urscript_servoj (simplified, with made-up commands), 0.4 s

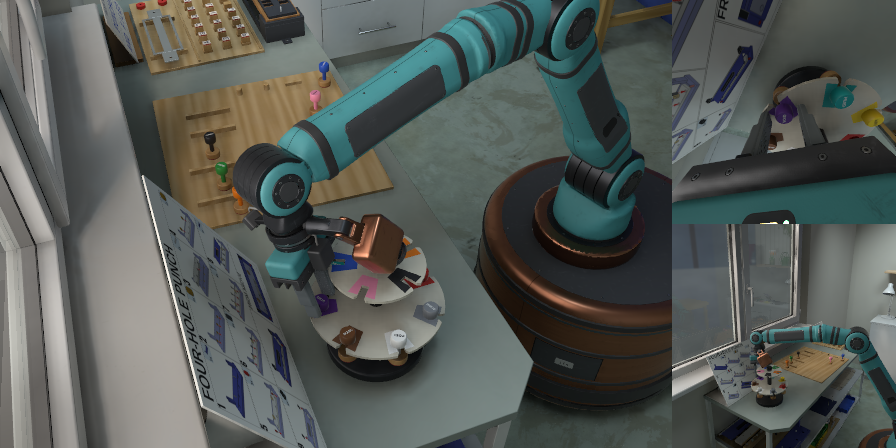R joints -18 28 71 14 87 -118, 851 308 122, -19 20 -96, -71 -70 0, 37. Camera 1050 970 956, -23 -67 -70, -94 35 -2
servoj([-0.3070, 0.4960, 1.2453, 0.2492, 1.5266, -2.0677])
rq_move(169)

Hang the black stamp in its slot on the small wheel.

servoj([-0.2978, 0.4991, 1.2071, 0.2478, 1.5626, -2.0680])
